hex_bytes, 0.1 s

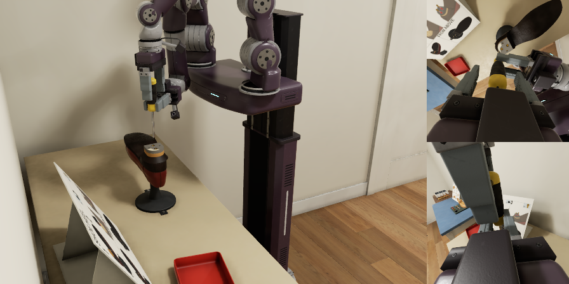R -186 431 1267, -29 6 -95, -96 0 29, 27. L -179 386 1261, 1 100 -1, 30 1 95, 80. Base. Camera 795, 0 40 92, 100 1 0

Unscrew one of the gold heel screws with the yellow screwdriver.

8017FC7FE800800800FFF8188037FD800800800262800800800
